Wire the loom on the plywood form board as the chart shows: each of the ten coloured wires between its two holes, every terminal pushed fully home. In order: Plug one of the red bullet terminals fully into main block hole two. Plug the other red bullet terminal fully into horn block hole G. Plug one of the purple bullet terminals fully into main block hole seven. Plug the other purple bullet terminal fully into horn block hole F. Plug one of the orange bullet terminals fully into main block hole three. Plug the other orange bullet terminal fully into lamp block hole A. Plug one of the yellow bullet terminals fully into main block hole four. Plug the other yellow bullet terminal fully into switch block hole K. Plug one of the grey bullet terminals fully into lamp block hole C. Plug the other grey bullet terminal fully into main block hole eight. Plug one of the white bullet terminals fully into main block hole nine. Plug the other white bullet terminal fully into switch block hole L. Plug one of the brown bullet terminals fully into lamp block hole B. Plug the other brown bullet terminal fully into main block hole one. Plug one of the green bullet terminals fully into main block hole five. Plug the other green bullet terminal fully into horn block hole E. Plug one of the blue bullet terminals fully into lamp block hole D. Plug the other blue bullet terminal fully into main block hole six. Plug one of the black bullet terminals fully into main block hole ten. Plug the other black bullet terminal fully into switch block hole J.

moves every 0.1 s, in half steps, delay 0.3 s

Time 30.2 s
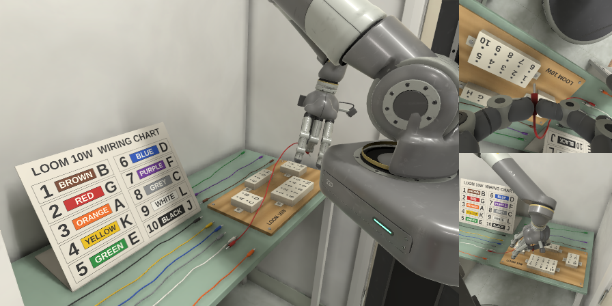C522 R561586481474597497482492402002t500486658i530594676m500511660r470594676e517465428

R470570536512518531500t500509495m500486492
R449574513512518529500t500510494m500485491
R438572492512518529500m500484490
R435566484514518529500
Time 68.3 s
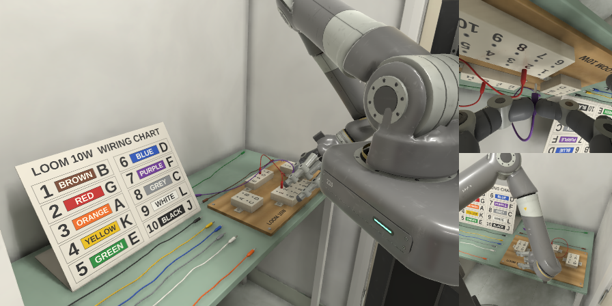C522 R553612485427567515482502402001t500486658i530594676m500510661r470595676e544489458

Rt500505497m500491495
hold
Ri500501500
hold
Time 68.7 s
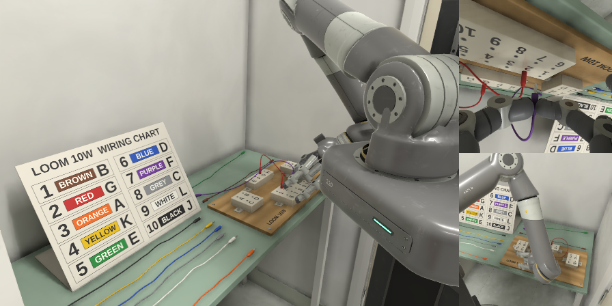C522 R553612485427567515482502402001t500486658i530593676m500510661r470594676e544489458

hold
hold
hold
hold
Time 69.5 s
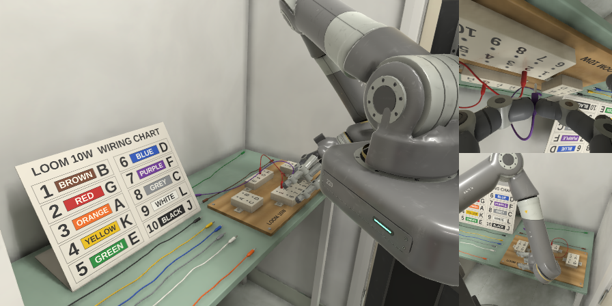C522 R553612485427567514482502402001t500486658i530594676m500510661r470594677e544489458

hold
hold
hold
hold
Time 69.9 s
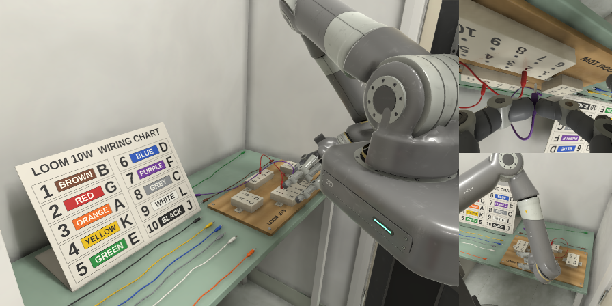C522 R553612485427567514482502402001t500486658i530594676m500510661r470594677e544489458

hold
hold
hold
hold
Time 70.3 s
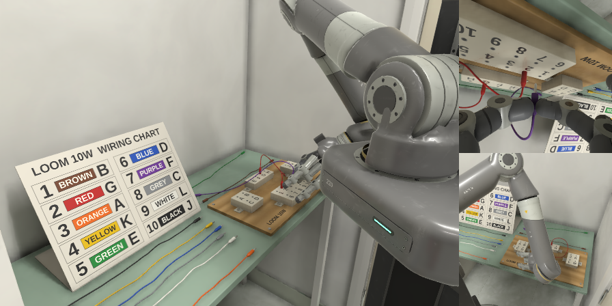C522 R553612485427567514482502402001t500486658i530594676m500510661r470594677e544489458

hold
hold
hold
hold
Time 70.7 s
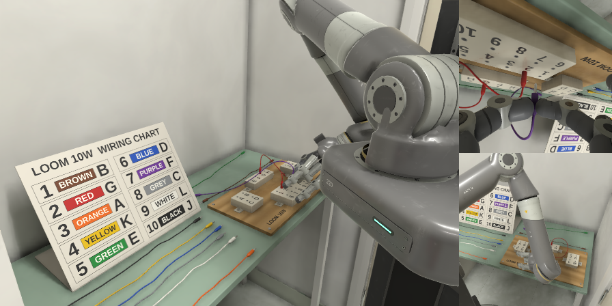C522 R553612485427567514482502402001t500486658i530594676m500510661r470594677e544489458

hold
hold
hold
hold
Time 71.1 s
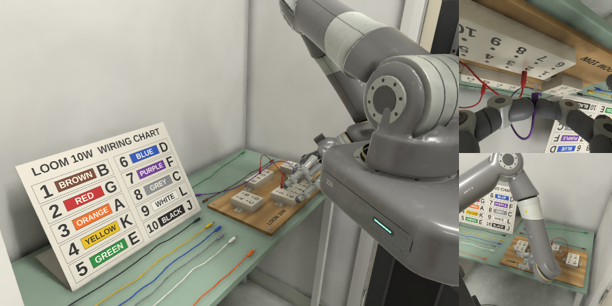C522 R553612485427567514482502402001t500486658i530594676m500510661r470594677e544489458

R502512500
R502524500
R502528500500502500500
R502526502
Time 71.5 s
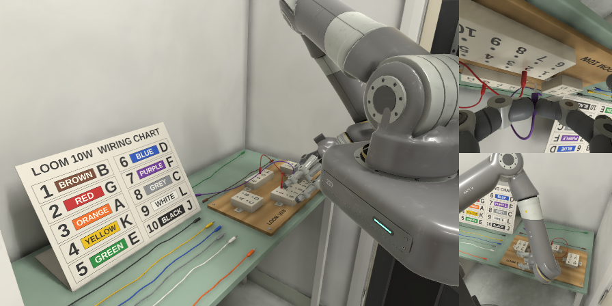C522 R553613485427567514482502402001t500486658i530594676m500510661r470594677e544490458

R500520500
R500514500
R500508500
R500504500
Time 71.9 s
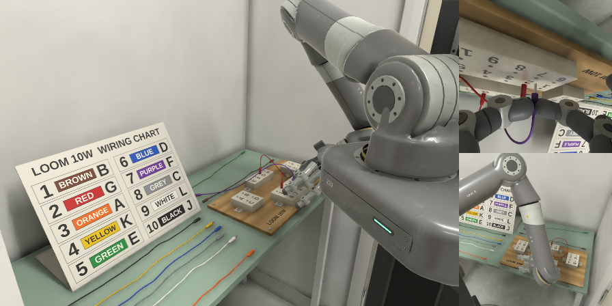C522 R553619485427567515481502402001t500486658i530594676m500510661r470594677e545494460

R500504500
R500504500
hold
hold
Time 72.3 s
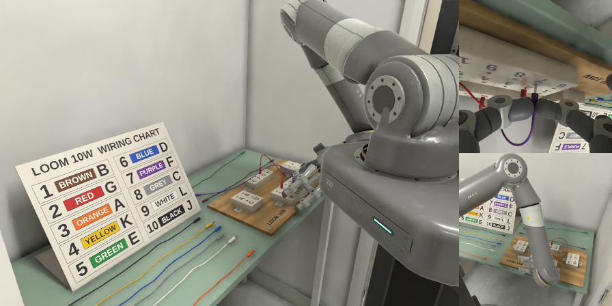C522 R553620485427567515481502402001t500486658i530594676m500510661r470594677e545495461

R500504498t500508495i500503499m500487492r500503498
Rt500511493m500482488
R500506500t500513492i500501499m500480486r500502499
R500506500t500512493i500499500m500481488
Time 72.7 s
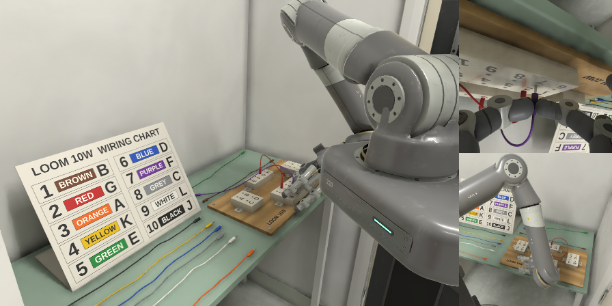C522 R553621485427567515481502402001t500486658i530595676m500510661r470594677e545496461

R500506500t500514491m500478485r500499501
R498508500t500516489m500474482
R498508500t500519487i500499501m500471478
R498508500t500521485m500468475
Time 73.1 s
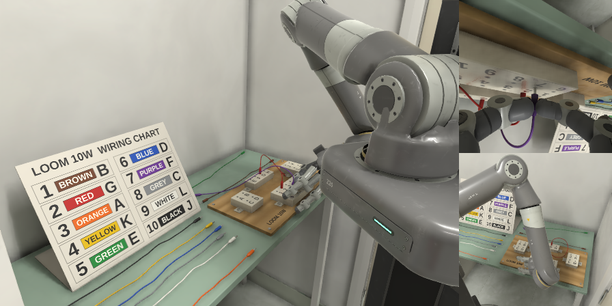C522 R553621485427567515481502402001t500486658i530596676m500510661r470596676e545496461

R498506500t500523483m500466471r500499500
R498508500t500524482m500464469
R498510500
R498510500500500500500
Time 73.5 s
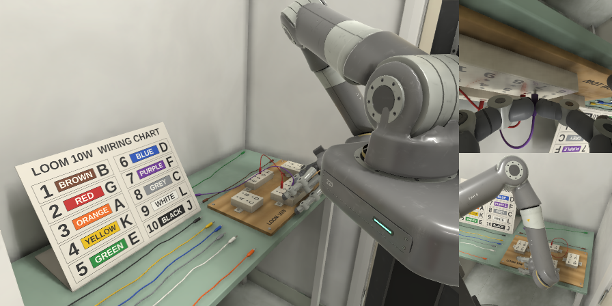C522 R553622485427567515481502402001t500486658i530595676m500510661r470595676e545497461

R498512500
R498514500
R498514500
R498516500
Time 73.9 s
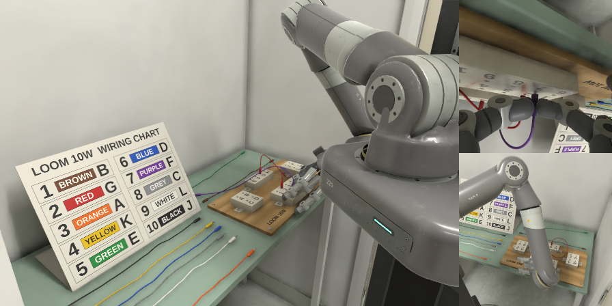C522 R553623485427567515481502402001t500486658i530595677m500510661r470594676e546497461

hold
hold
Rm500465471
hold
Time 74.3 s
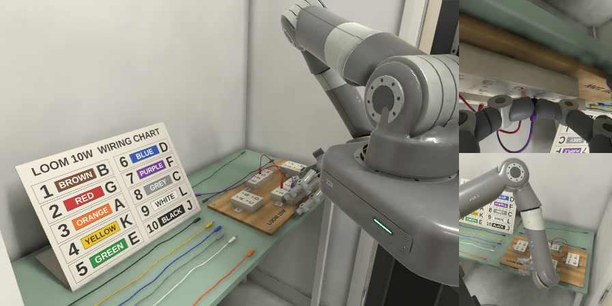C522 R553624485427567515481502402001t500486659i530595677m500509660r470594676e546499462

hold
hold
hold
hold
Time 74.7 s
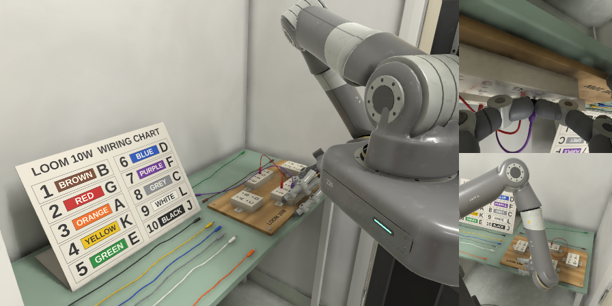C522 R553624485427567515481502402000t500485660i530595677m500509660r470594676e546499462

hold
Rt500525479m500466472
hold
hold
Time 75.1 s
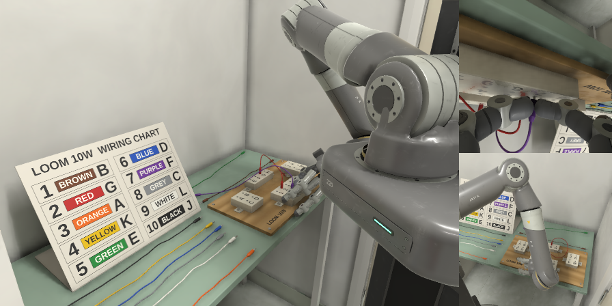C522 R553624485427567516481502402000t500485660i530595677m500509660r470594676e546499462

hold
hold
hold
hold
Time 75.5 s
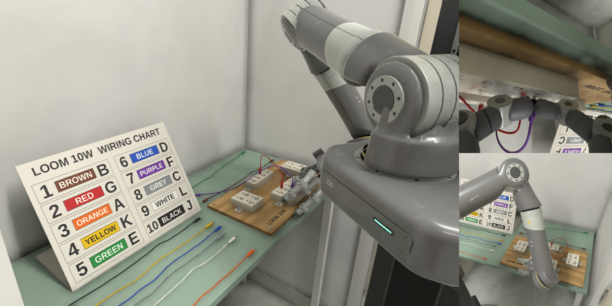C522 R553624485427567516481502402000t500485660i530595677m500509660r470594676e546499462

R500502500t500515489m500479487
R502500500t500502499m500497499
Rt500499500m500501500
Rt500497500m500503500
R498496502t500496500m500504500
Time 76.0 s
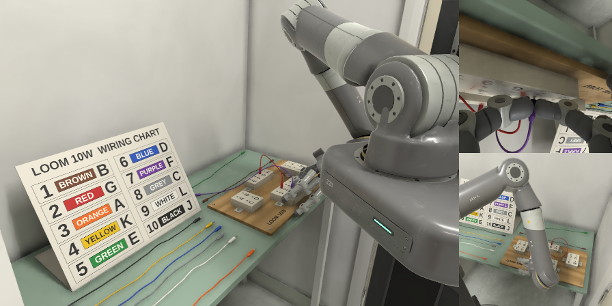C522 R553624485427567515481502402000t500485660i530595677m500509660r470594676e546498462

R494490502t500493500i500507497m500507500r500507497
R490486501t500496499i500517491r500516491
R490482501t500498499i500521487r500517491
R492484502t500501499i500519487r500516490
